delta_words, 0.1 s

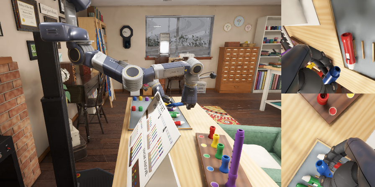R 269 327 907, 3 61 79, -5 79 -61, 18, tips 15 29 124, 23 62 125, 7 61 125, -10 40 58, -21 40 52. L 181 364 968, 85 52 -1, 31 -50 81, 21, tips 15 -29 124, 24 -65 125, 6 -65 125, -10 -43 56, -22 -42 51. Base. Camera 496, 0 29 96, 100 1 0

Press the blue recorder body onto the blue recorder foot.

R right 0 tipaway 0 close 15t502523492i499489496m498488495r499501499l500501499 L left 1 down 1 away 1 tipaway 0 open 6t501503500i500496500m500496500r500500500l501501501 B500500500
